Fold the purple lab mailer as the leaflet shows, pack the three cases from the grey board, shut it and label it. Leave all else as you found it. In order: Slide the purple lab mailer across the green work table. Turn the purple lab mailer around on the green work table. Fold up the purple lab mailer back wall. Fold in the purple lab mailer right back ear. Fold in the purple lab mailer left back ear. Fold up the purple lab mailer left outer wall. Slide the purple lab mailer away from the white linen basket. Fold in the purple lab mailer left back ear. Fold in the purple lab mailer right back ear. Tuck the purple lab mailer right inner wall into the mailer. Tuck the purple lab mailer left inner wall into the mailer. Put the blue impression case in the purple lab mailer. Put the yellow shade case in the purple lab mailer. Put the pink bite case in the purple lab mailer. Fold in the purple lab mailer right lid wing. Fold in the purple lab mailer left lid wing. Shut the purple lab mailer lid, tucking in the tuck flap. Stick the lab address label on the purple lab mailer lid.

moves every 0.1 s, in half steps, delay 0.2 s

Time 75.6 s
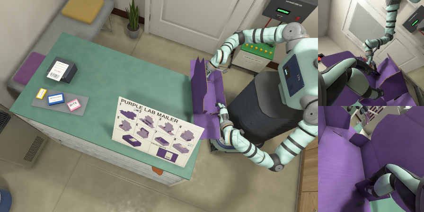C567 R586793413482598500432488428000t511532603i518541605m502542604e651773487 L607777362490585552516553417050t513492604i518429605m503430605e675778294

hold
Le501524528
Le500544558
Le498546570
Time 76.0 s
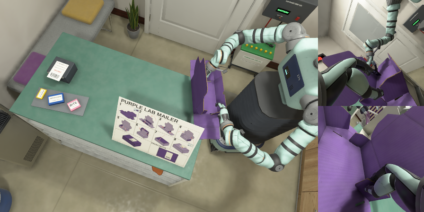C567 R586793413482598500432488428000t512532603i518541605m502542604e651773487 L607777362490585552516553417050t513492604i518429605m503430605e675780297

Le495540573
Le492534574
Le493522555
hold
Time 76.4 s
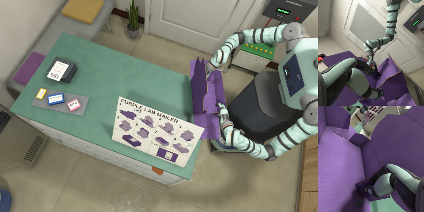C567 R586793413482598500432488428000t512532603i518541605m502542604e651773487 L607777362490585552516553417050t513492604i518429605m503430605e674789313

hold
L513518475509488503500t500499500i500501500
L529536449521478507500t500498500i500503500m500502500
L534542440524474511500t500495500i499504500e594544530
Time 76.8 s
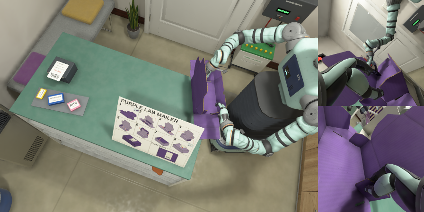C567 R586793413482598500432488428000t512532603i518541605m502542604e651773487 L608779360487583554519556419050t513492604i518429605m503430605e677792316

L534544440524474511500t500498500
L534544442524476511500t500495500i500503500m500502500e586524520
L534544442524476511500t500489499i500507500m500504500e586514503
L534544442522474510500t500498500i500501500m500501500e584508498
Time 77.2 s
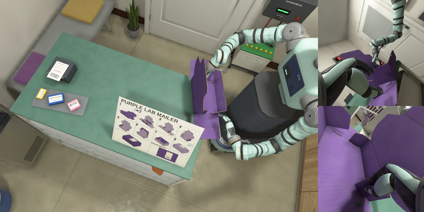C567 R586793413482598500432488428000t512532603i518541605m502542604e651773487 L616788347468570564528572436044t513489604i517433605m503432605e697800322

L531544443522474510500t500493499i500505499m500504499e577504500
L526548452523476513500t500504500i500498500m500501500e564500504
L520552463524478515500e550498508
L511558476524480515500e527502520
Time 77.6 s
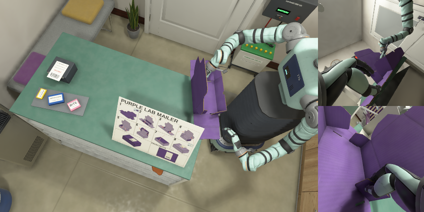C567 R586793413482598500432488428000t511532603i518541605m502542604e651773487 L623799333447551568530586458035t513483604i518437605m503435605e714801322

L499564491524482517500m500499500e500508536
L487560500521486518500
L479548505516488514500
L468530506511490510500
